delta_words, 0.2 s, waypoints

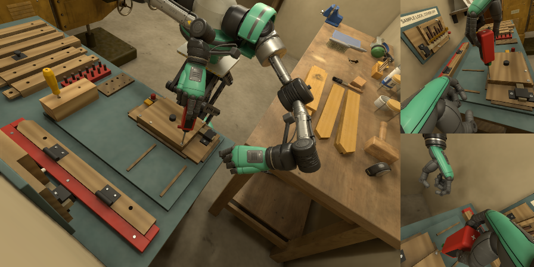R 70 458 459, -2 100 -2, -5 -3 -100, 36, tips 16 20 124, 23 71 125, 7 72 125, -10 43 56, -22 41 51. L 216 525 342, -4 93 36, 100 3 3, 12, tips 18 -28 107, 18 -66 108, 7 -44 74, -10 -40 66, -21 -39 59. Base. Camera 1515, 16 77 62, 98 -21 0

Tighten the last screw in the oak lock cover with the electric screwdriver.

R down 6 away 1 tipaway 0 close 15t502530491i499487496m498485495r500499500l500500500 L near 1 open 1t500500501i500501501m500500500r500500500l500500499 B500500500
